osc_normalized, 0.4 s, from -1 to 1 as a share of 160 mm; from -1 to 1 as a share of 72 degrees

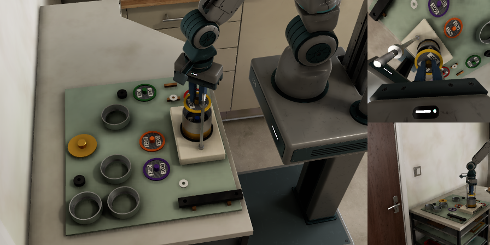R 382 76 166, 0 0 -100, 80 -60 0, 13. Base. Camera 580 893 1059, -13 -63 -76, -98 19 0

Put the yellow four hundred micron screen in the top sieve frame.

[-0.002, -0.003, -0.063, 0.000, 0.000, 0.000, 1.00, 0.000, 0.000, 0.000]
